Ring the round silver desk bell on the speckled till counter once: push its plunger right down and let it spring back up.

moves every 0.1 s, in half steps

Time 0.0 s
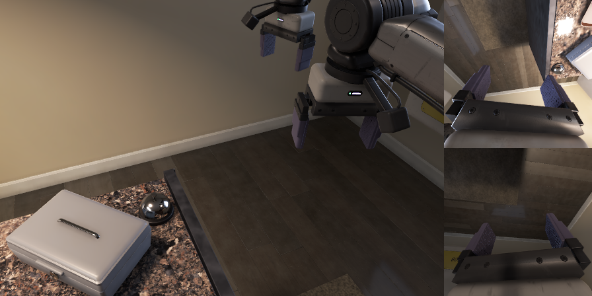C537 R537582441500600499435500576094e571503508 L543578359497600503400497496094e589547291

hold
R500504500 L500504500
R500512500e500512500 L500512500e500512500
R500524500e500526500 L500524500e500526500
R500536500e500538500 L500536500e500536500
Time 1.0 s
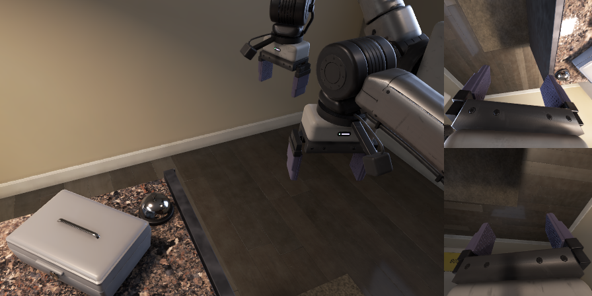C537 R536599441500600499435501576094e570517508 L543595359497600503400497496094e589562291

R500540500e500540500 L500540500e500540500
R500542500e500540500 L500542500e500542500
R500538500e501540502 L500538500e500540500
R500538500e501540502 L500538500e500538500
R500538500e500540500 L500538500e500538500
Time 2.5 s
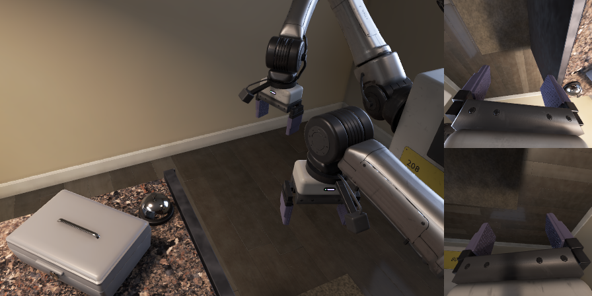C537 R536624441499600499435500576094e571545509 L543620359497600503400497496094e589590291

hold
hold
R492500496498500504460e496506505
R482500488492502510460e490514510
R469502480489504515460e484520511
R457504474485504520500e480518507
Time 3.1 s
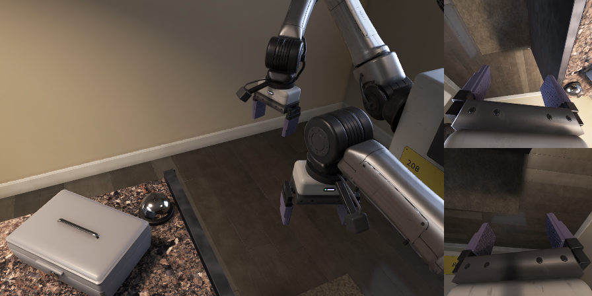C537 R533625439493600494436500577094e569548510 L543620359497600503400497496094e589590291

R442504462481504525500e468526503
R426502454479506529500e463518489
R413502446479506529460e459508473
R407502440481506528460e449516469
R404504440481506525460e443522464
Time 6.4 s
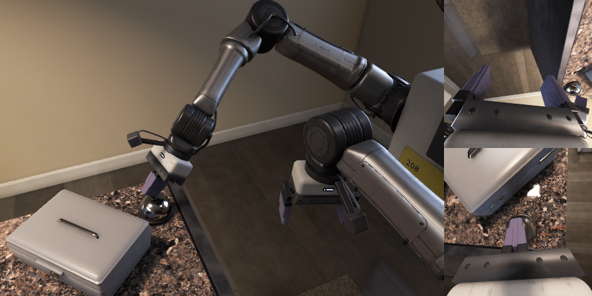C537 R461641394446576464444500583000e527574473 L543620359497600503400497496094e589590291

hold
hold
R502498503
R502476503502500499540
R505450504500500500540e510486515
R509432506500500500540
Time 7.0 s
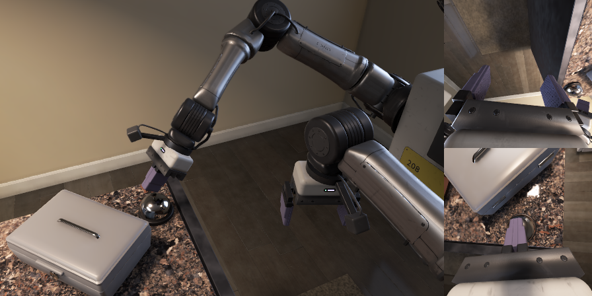C537 R461636394446576464444500583000e528572475 L543621359497600503400497496094e589590291

R520422515500500500540
R535422522500500500540
R548430530500500500540
R550438533500500500540
R546448531499500498540 L500500500
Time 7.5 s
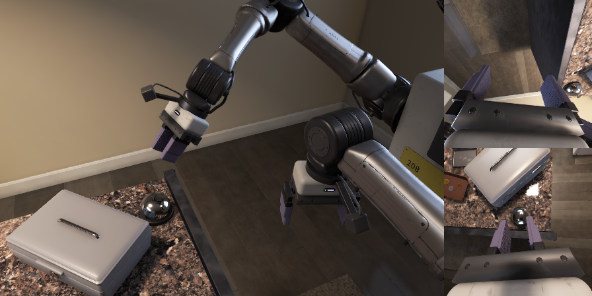C537 R471616401446576464444500583035e537563486 L543620359497600503400497496094e589590291

R540460526500500497540e526488541
R527474518502500499540e517496527
R517486510500500500540
R508494504
hold
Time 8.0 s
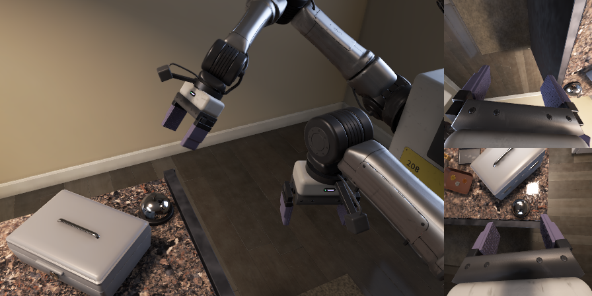C537 R478610405446576464444500583076e542561492 L543620359497600503400497496094e589590291

hold
R500500500
hold
hold
hold
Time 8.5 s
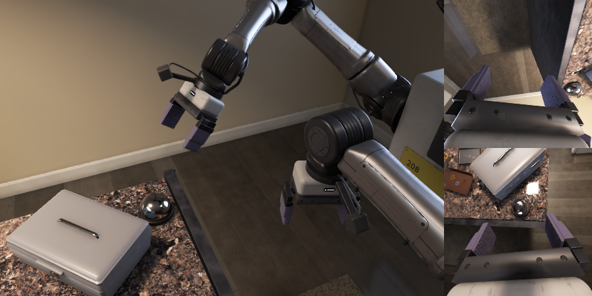C537 R478610405446576464444500583093e542561492 L543620359497600503400497496094e589590291

hold
hold
hold
hold
hold
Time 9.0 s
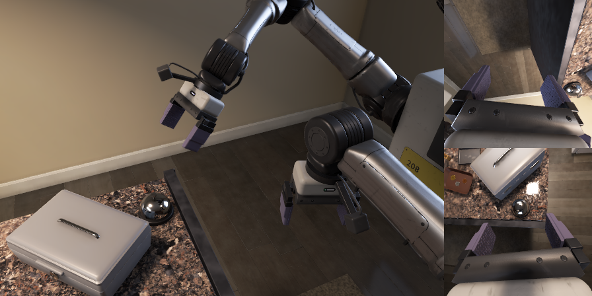C537 R478610405446576464444500583093e542561492 L543620359497600503400497496094e589590291

done
